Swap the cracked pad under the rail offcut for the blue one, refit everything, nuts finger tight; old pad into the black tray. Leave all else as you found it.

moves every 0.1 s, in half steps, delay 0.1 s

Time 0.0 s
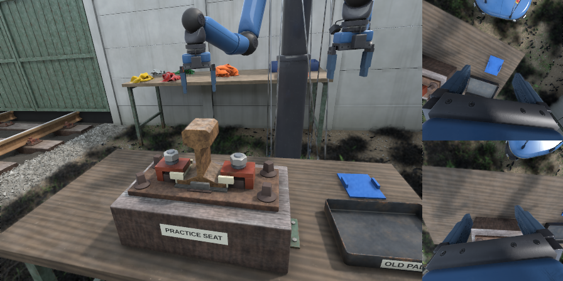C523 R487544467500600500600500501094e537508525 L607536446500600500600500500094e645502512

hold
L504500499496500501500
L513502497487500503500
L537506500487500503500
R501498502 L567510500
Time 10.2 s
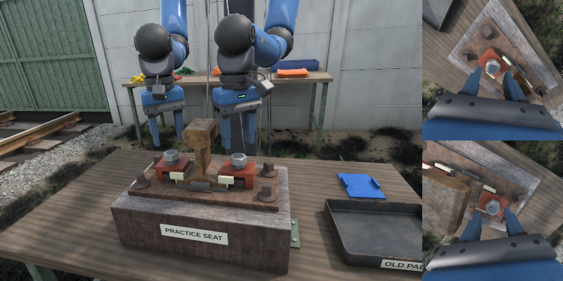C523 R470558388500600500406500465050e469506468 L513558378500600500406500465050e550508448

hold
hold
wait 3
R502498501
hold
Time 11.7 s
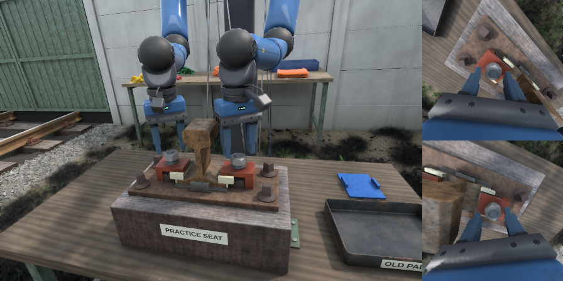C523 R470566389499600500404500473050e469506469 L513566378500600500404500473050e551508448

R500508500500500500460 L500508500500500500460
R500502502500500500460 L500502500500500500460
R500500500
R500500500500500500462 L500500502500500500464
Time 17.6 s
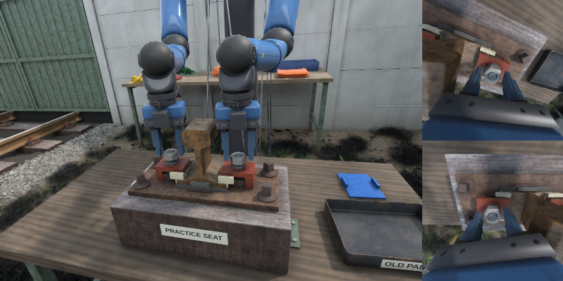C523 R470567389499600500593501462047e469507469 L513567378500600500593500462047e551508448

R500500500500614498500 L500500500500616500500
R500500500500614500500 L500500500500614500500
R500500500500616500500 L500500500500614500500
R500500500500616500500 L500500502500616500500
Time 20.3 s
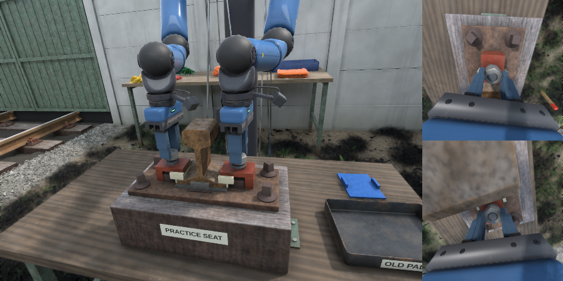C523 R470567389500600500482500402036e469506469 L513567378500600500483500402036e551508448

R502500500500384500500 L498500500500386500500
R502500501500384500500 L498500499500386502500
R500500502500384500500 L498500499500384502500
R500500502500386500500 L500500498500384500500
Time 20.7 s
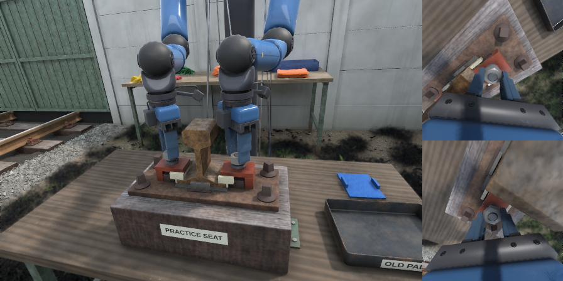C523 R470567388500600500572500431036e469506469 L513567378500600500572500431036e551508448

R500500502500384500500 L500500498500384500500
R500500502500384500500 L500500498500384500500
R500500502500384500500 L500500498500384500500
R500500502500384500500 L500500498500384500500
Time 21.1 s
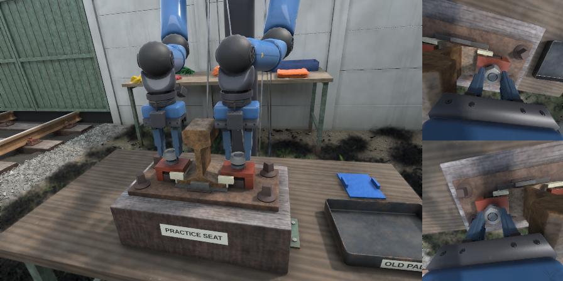C523 R470567388500600500600500500036e469506468 L513567378500600500600500500036e551508448

R500500502500386500500 L501500498500386500500
R500500502500386500500 L501500498500386500500
R500500502500384500500 L501500498500384500500
R500500502500384500500 L501498498500384500500
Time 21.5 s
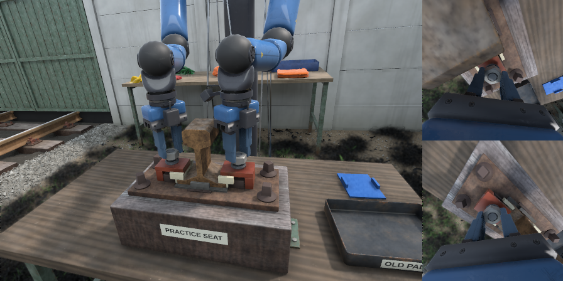C523 R470566388500600500565500576036e469506468 L512567378500600500565500576036e551508448

R500500500498384500500 L501498498500384500500
R498500500500384500500 L502498500500384500500
R498498500500386500500 L502498500500384500500
R500498500498388500500 L502498500500386500500
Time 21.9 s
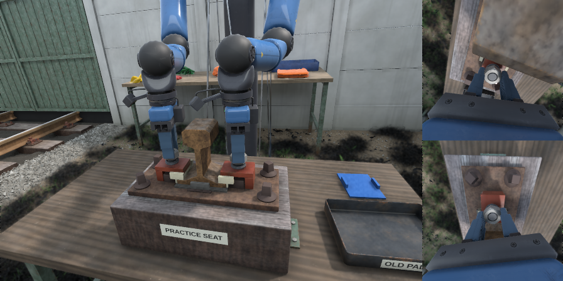C523 R470566389500600500483500598036e469506468 L512566378500600500483500599036e550508448

R500498500500396500511 L502498500500396500511
R500500500500432500500 L502500500500434500500
R500500500498474500500 L502500501500474500500
L500498500500494500500
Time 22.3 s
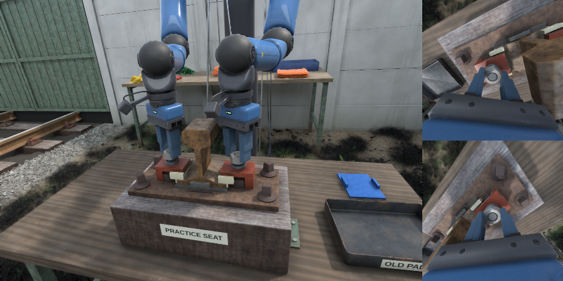C523 R470566389500600500429500570036e469506468 L513566378500600500429500571046e551508448

L500498500
R500498500500500500500
hold
hold
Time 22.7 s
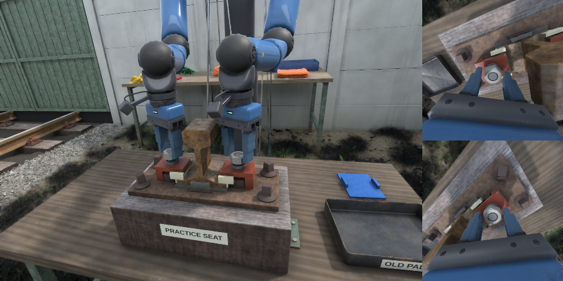C523 R470566388500600500428500570047e469506469 L513566378500600500428500570047e551508448

hold
R500502500500548498500 L500500500500548500500
R500502500500596498500 L500502500500596500500
R500502500500614500500 L500502500500614500500
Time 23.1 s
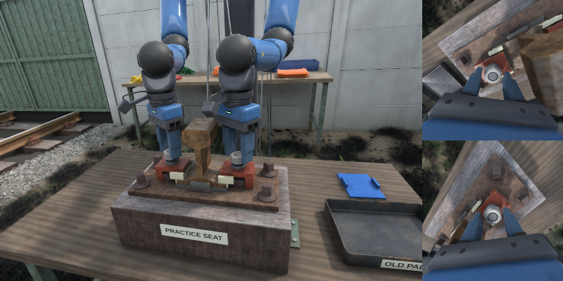C523 R470567388500600500457500590047e469506469 L513567378500600500457500590047e551508448

R500500500500614500500 L500500502500616500500
R500500502500616500500 L500500502500616500500
R500500502500616500500 L500500500500614500500
R500500500500614500500 L500500500500614500500
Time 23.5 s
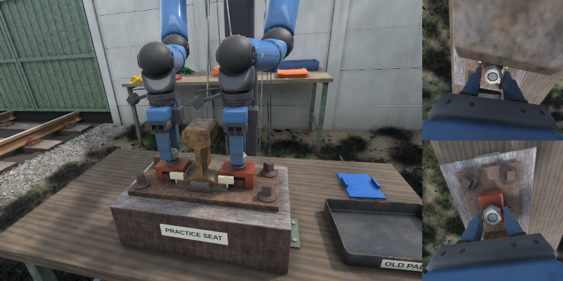C523 R470567389500600500542500591047e469507469 L513567378500600500542500591047e551508448

R500500500500614500500 L500500500500616500500
R500500500501616498500 L500500500500616500500
R500500500501616498500 L500500500500614500500
R500498500500616500500 L500500502500614500500
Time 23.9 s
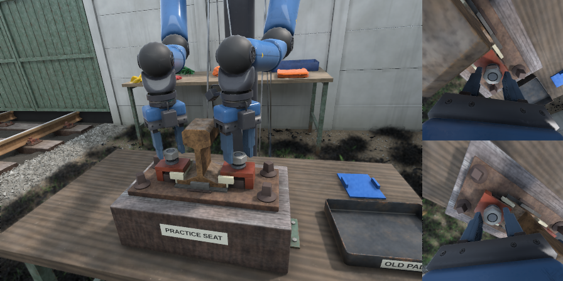C523 R470567388501600500596499526047e469506469 L513567377500600500596500526047e551508448

R500498502500614500500 L500500502500616500500
R500500502500614500500 L500498500500616500500
R500500500500614500500 L500498500500614500500
R500500500500616500500 L500500500500614500500
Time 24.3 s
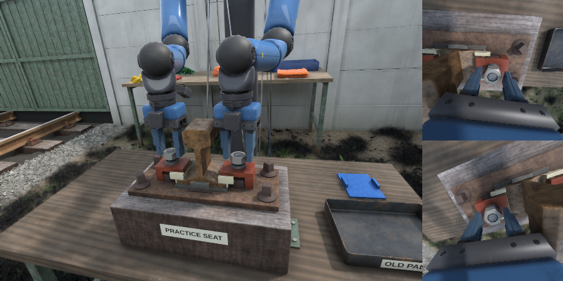C523 R470567389500600500576500435047e469507469 L513567378500600500576500435047e551508448

R500500500500616498500 L500502500500616500500
R500500500500614498500 L500500500500616500500
R500500500502614500500 L500498500500616500500
R500500500502616500500 L500500502500614500500
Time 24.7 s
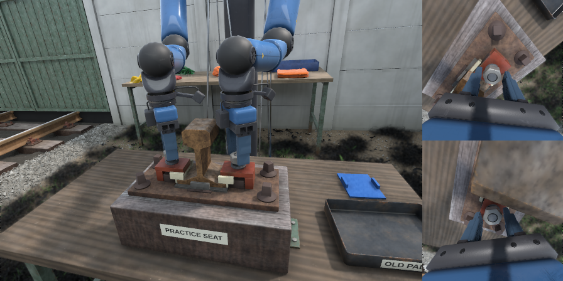C523 R470567388500600500499500400047e469506469 L513567377500600500498500400047e551508448

R500500500500616500500 L500500502500614500500
R500500502500616500500 L500500500500616500500
R500500502500614500500 L500500500500616500500
R500500500500614500500 L500500500500614500500
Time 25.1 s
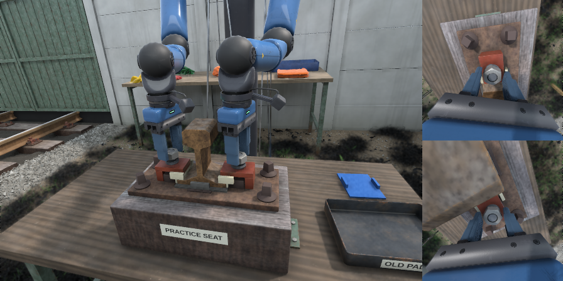C523 R470567389500600500423500437047e469506469 L513567378500600501422500437047e551508448

R500498500500604500460 L500500500498604500460
R500498500500566500460 L500498500498566500460
R500500502500526500460 L500500502500526500460
hold
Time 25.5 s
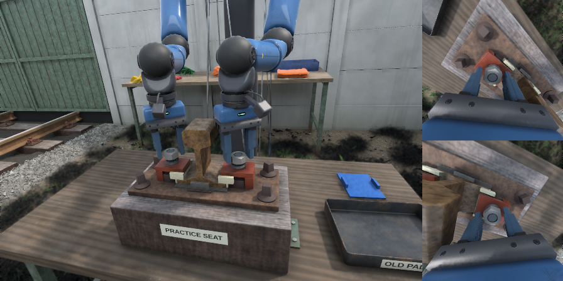C523 R470567389500600500404500473036e469506469 L513567378500600500404500473047e551508448

R500500500500500500464
L500498500500500500463
hold
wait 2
R500500500500452500500 L500498500500450500500
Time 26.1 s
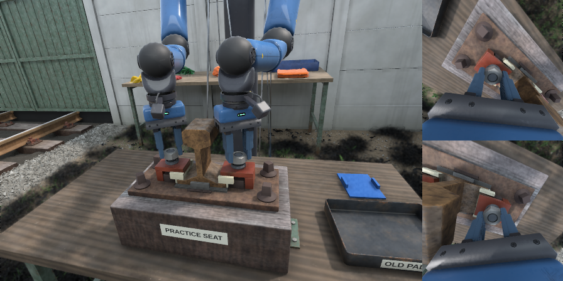C523 R470567389500600500404500473036e469506469 L513567378500600500404500473036e551508448

R500500500500404500500 L500498500500402500500
R500498500500386500500 L500498500500386500500
R500498500498384500500 L500498500500386500500
R500498500498384500500 L500498500500386500500
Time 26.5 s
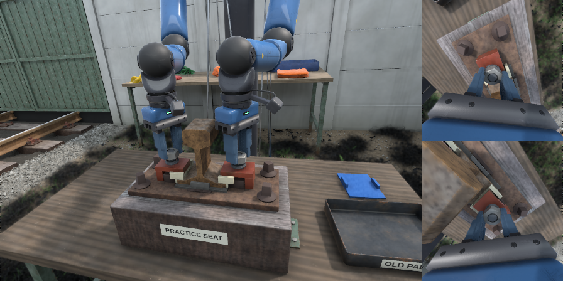C523 R470567389500600500452500412036e469506469 L513567378500600500452500412036e551508448

R500498500498386500500 L500498500500386500500
R500498500498386500500 L500498500500384500500
R500498500498384500500 L500498500500384500500
R500498500498384500500 L500498500500384500500
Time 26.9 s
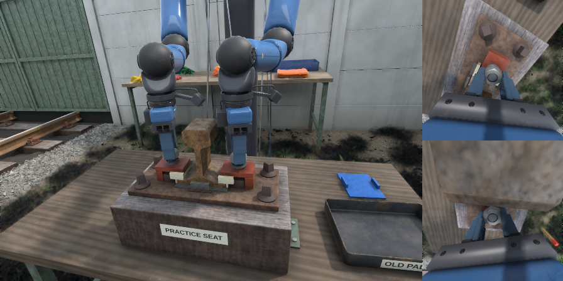C523 R470567389500600500525500403036e469506468 L513567378500600500526500403036e551508448

R500498500498384500500 L500498500500384500500
R500498500498384500500 L500498500500386500500
R500498500498384500500 L500498500500384500500
R500498500498386500500 L500498500500384500500
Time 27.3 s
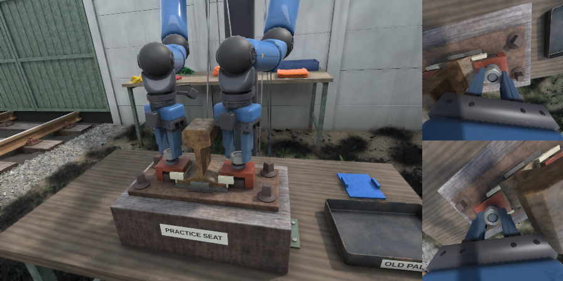C523 R470567388500600500591500458036e469506468 L513567378500600500590500457036e551508448

R500498500498386499500 L500498500500386500500
R500498500500384498500 L500498500500386500500
R500498500500384500500 L500498500500384500500
R500498500498386500500 L500498500500384500500
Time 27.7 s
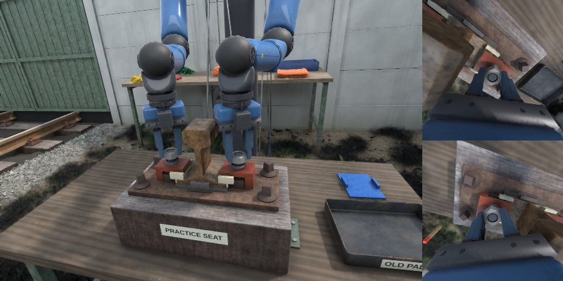C523 R470567388500600500591500542036e469506469 L512567378500600500591500542036e551508448

R500498500500384500500 L500498500500384500500
R500498500500384500500 L500498500500384500500
R500498500500384500500 L500498500500384500500
R500498500500384500500 L500498500500384500500
